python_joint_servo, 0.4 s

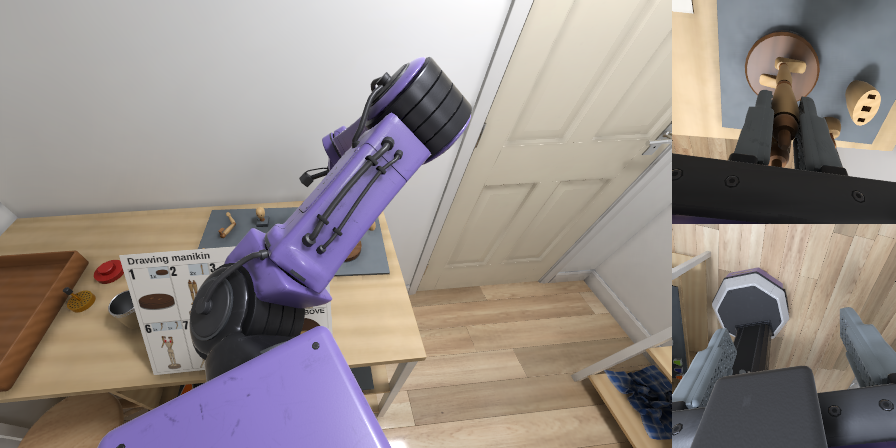R joints 170 -18 -20 112 45 -78 -5, 435 -300 371, 0 0 -100, 0 -100 0, 94. L joints 126 6 -55 103 70 -59 -96, 364 564 169, 0 0 -100, 46 89 0, 22. Torso joints 826. Base. Head 62 47. Camera 88 71 723, 32 61 -73, 88 -47 0
right.servo_j([2.959, -0.317, -0.350, 1.950, 0.778, -1.361, -0.091])
right.gripper.move(0.094)
left.servo_j([2.204, 0.099, -0.954, 1.803, 1.219, -1.034, -1.667])
left.gripper.move(0.022)
torso.move(0.826)
base.move(0.000, 0.000, 0.000)
head.move(1.082, 0.813)

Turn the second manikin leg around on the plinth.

right.servo_j([2.960, -0.316, -0.351, 1.950, 0.778, -1.360, -0.092])
left.servo_j([2.256, 0.061, -0.998, 1.811, 1.184, -1.102, -1.560])
left.gripper.move(0.000)
